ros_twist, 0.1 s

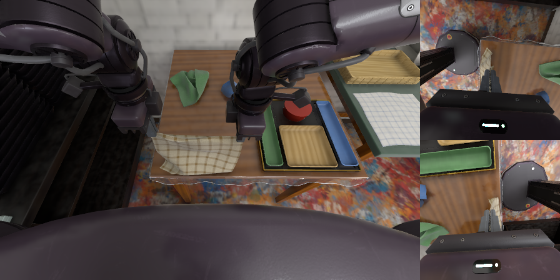R 342 -79 884, -1 0 -100, -100 1 1, 2. L 343 143 908, -1 0 -100, 100 -1 -1, 2. Base. Head 0 60. Camera 121 0 1249, 50 0 -87, 0 -100 0

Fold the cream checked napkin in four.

right_twist: {linear: {x: 0.076, y: -0.001, z: -0.072}, angular: {x: 0.00, y: 0.00, z: 0.00}}
right_gripper: {position: 0.003}
left_twist: {linear: {x: 0.075, y: 0.002, z: -0.059}, angular: {x: 0.00, y: 0.00, z: 0.00}}
left_gripper: {position: 0.003}
cmd_vel: {linear: {x: 0.000, y: 0.000}, angular: {z: 0.00}}
head: {pan: 0.00, tilt: 0.00}
